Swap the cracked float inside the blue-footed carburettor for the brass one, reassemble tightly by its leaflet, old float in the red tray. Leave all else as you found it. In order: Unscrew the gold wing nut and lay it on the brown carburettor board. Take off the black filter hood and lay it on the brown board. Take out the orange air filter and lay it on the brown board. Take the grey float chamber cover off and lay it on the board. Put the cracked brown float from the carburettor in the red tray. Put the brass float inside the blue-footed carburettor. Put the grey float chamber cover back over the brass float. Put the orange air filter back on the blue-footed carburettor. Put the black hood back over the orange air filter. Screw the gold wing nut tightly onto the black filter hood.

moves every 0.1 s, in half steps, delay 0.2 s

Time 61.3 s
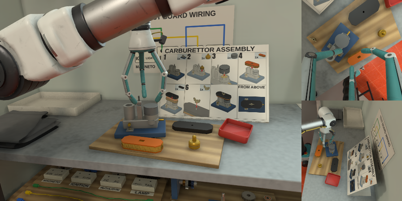C518 R493553429500600499514499401064t500462700i533519700m467519700e524476346

R509536536
R503526514
R500512504502496501500
hold
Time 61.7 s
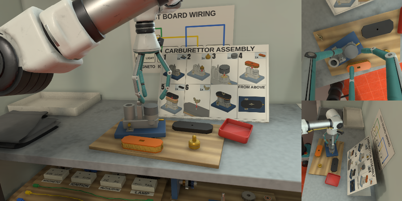C518 R496557440500600499542499409064t500462700i533519699m467519700e522472356

hold
hold
R496514498
R496530498
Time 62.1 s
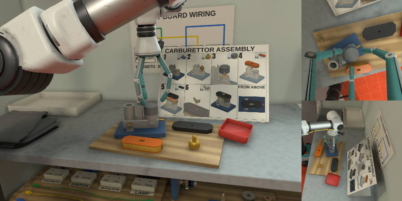C518 R496559440500600500544500410064t500462700i533519699m467519700e523472357

R499540497
R499538497
R498526499503500499500
R496514498
